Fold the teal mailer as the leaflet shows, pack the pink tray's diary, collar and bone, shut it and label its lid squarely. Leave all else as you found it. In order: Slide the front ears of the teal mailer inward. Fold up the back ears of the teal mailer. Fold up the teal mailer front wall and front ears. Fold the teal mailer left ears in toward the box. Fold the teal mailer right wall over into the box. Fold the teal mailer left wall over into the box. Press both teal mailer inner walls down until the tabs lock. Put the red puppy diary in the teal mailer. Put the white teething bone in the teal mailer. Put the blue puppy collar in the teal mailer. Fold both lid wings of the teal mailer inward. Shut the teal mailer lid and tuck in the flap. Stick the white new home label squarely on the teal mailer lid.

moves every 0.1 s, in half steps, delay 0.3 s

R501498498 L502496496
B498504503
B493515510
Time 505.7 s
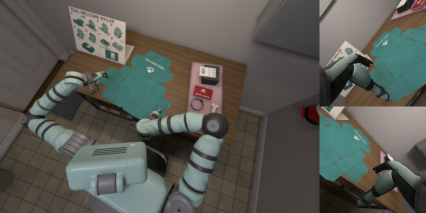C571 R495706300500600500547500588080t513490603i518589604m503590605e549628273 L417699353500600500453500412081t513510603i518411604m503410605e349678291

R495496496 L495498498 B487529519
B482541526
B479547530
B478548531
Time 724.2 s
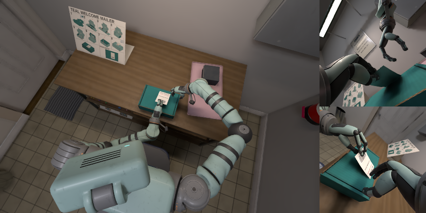C571 R528716339497600492411501546037t513515604i518564605m503564605e585655271 L505719329522549585496587451000t513467604i518459605m504457605e423726259

R434516510502494501500 L498524499
R461508504 L498514499
R487500499
hold
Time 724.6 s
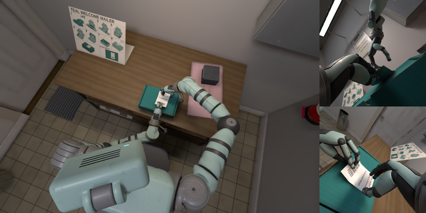C571 R513721342497600492409501541037t513515604i518564605m503564605e575658279 L504725328522549585496587451000t513467604i518459605m504457605e422726257

L501496498
hold
hold
hold
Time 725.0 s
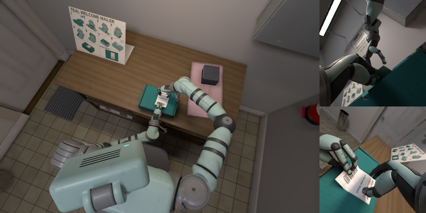C571 R510722343497600492408500540037t513515604i518564605m503564605e572659281 L504727328522549584496587451000t513467604i518459605m504457605e422726257

L501496498
hold
hold
Lt503491497m500502499
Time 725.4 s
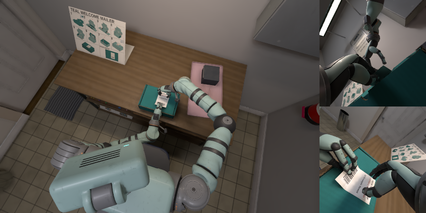C571 R510722343497600492408500540037t513515604i518564605m503564605e572660281 L504727328522549584496587451000t513467604i518459605m504457605e422726257

hold
R497506492500498500500
R493522482
R492530479500498500500
R494528484
R496524489 Lt501496499i500502499m500501500
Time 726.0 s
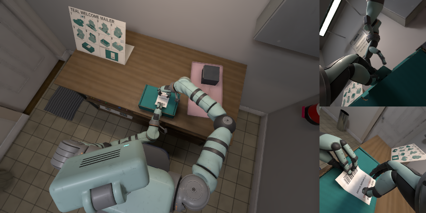C571 R509722342497600492408500540037t513515604i518564605m503564605e572660280 L505727328522549584496587451000t513467604i518459605m504457605e422726257

R498522495 Lt499500500i500499500m500501500
R500524496 Lt500501500m500499500
R502524496 Lt500501500i500498501m500498500
Rt500503501i500498500 Lt500502500i500497501m500497500
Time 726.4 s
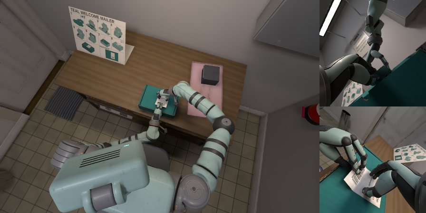C571 R508728339496600492408500539036t513515604i518564605m503563604e573664279 L505726328522549584496587451000t513467604i518459605m504457605e422726257

Rt500507499i500495499m500500501 L499496502t500502500i500493502m500496500
Rt500512499i500493499m500499501 L499494502t500506500i500491500m500493500
Rt500511499 L500492500t500506500i500491500
Rt500510499i500497500 L498494495t500506500i500491500
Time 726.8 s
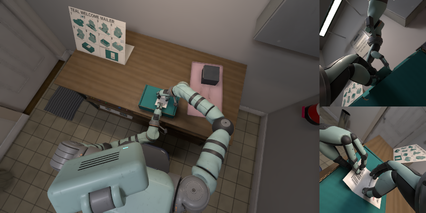C571 R508728339496600493408499539036t513514604i518563605m503562603e572664279 L505726328522549585496587451000t513470604i518459605m504455605e422726257

Rt500508499i500501500 L496496485i500496499e491502496
Rt500506499i500503500 L492496474t500502499i500499500
Rt499504500m500500502 L489494466
Rt497503500i500504501 L487492461t500502499
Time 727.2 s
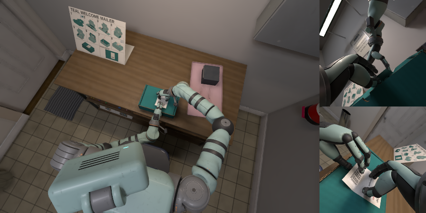C571 R508729339497600493408500539032t513515604i518557604m503563603e572664280 L504726328522549585496587451016t513477605i518450606m504449605e422726257

Rt495501501 L486490452t499500499
Rt494499501 L487488455
Ri499504501m499505502 L493490471t499498499
Lt499497499
